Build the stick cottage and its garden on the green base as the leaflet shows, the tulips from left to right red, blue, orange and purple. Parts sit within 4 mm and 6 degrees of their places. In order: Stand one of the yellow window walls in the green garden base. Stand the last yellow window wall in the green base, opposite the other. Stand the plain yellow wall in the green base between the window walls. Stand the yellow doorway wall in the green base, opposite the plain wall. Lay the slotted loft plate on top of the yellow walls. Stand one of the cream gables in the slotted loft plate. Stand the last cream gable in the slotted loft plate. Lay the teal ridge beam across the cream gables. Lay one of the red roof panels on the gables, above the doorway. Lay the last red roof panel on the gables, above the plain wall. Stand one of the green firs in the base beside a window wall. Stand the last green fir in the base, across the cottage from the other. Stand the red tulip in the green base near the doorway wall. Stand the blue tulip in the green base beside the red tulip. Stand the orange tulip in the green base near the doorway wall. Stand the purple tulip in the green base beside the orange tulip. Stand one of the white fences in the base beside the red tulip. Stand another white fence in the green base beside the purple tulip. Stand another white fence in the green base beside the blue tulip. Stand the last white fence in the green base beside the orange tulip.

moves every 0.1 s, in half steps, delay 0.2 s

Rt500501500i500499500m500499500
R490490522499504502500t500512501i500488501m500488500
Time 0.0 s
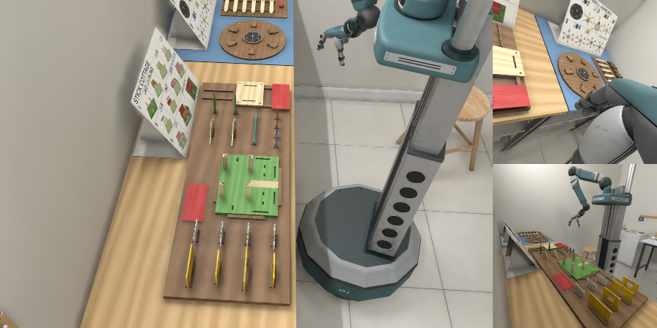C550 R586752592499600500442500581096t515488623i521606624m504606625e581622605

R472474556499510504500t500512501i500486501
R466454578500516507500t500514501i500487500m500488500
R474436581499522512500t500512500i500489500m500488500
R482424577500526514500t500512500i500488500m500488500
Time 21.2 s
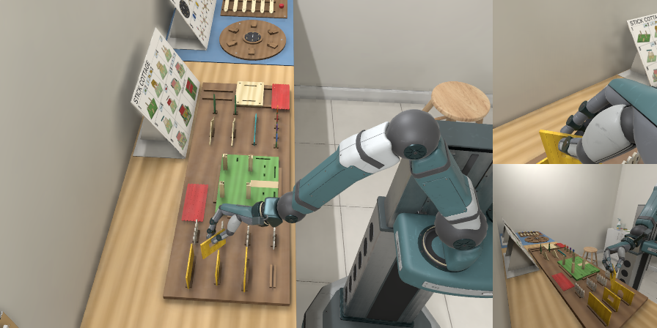C550 R486762403440566454439500580000t516539624i522553625m504554625e589659401

B546500496
B539500497
B533500498
B526500498
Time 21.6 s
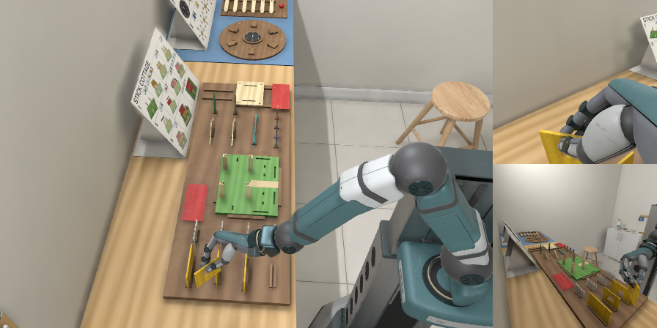C550 R484762383440566455440500580000t516539624i522553625m504554625e586659380

B518500499
B510500499
hold
hold
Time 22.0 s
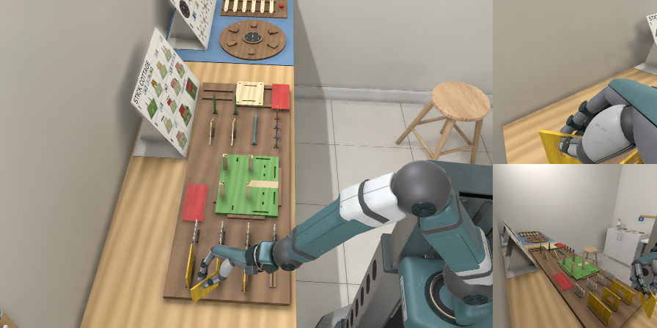C550 R483762374440566455441500580000t516539624i522553625m504554625e585659369

Rt500510497m501496498
hold
hold
B500500498
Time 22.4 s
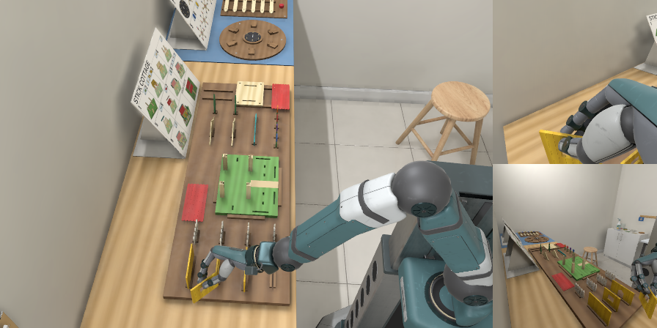C550 R483762374440566455441500580000t516539624i522553625m504554625e585659368

B500500490
B501500476
R501500503 B502500460
R501500503500500500500 B502500446
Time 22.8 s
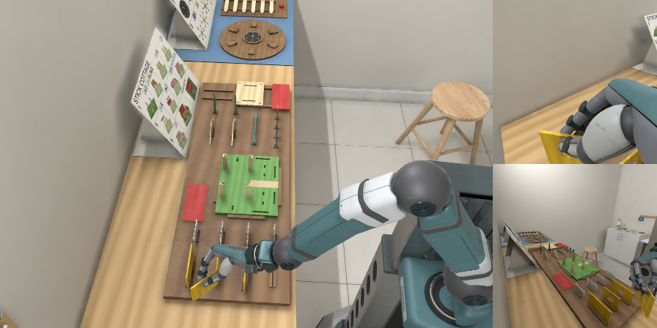C550 R483762377439566456442500581000t515538624i522553625m504554625e585659368

B502500436
B503500429
R500500500 B503500425
R500500500 B503500425
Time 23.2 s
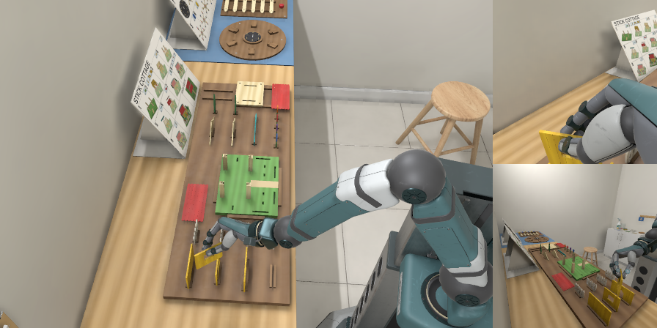C550 R485762400433566467456500590000t515538624i522553625m504554625e584659375

B503500429
B503500436
B502500446
B502500459
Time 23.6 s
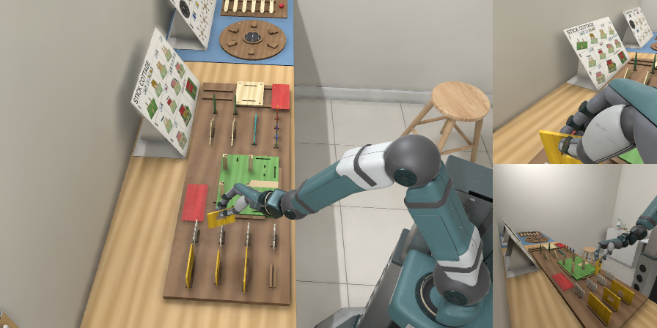C550 R492762427428566480473500596000t515538624i522553625m504554625e585659384

R500500500t502511496 B501500475
hold
R499500497
hold
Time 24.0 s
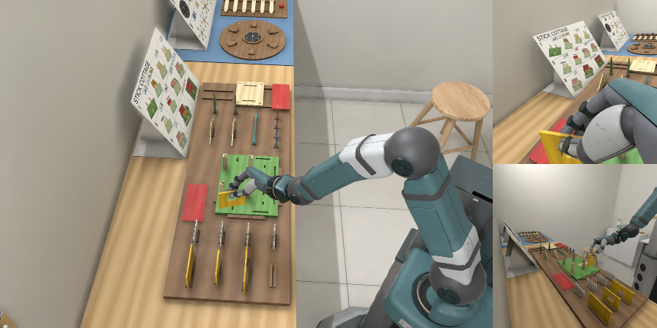C550 R499762444426566489486500599000t516539624i522553625m504554625e586659390

hold
hold
hold
R499500502
R498500518500502500500
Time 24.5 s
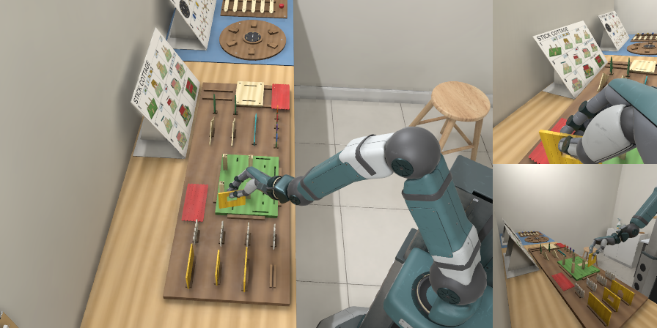C550 R499762443426566489486500599000t516539624i522553625m504554625e586659390

R492502558502508501500
R492504608502514504500
R496506652502520504500
R508508677505524503500
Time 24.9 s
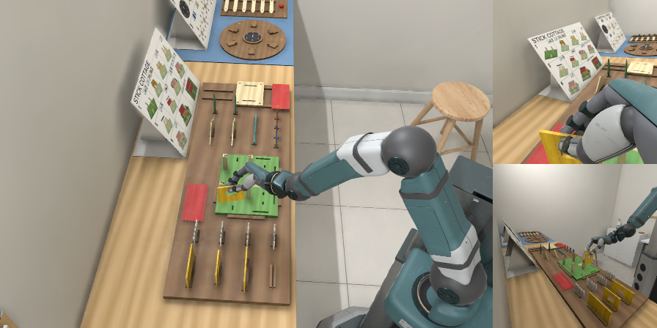C550 R498763451425566492489499599000t516539624i522553625m504554625e585661392

R525510681505524503500
R535510662505522503500
R533508622503518502500
R525504570503510502500
